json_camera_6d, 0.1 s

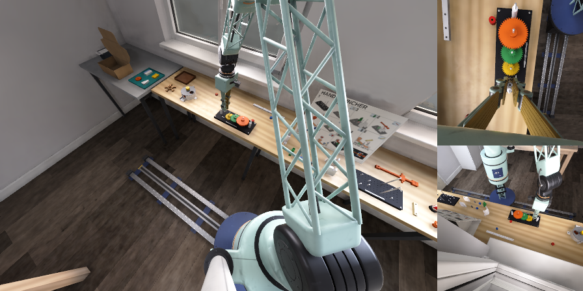R 47 -270 1013, 0 54 84, -62 66 -43, 13. Base. Camera 804, 0 -54 -84
{"arm": {"position": [0.047, -0.270, 1.013], "rotation": [0.784, 0.521, -0.337, -0.620, 0.659, -0.425], "gripper": 0.013}, "base": [0.000, 0.000, 0.000]}

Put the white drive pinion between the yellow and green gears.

{"arm": {"position": [0.047, -0.267, 1.017], "rotation": [0.784, 0.523, -0.333, -0.620, 0.663, -0.419], "gripper": 0.000}, "base": [0.000, 0.000, 0.000]}
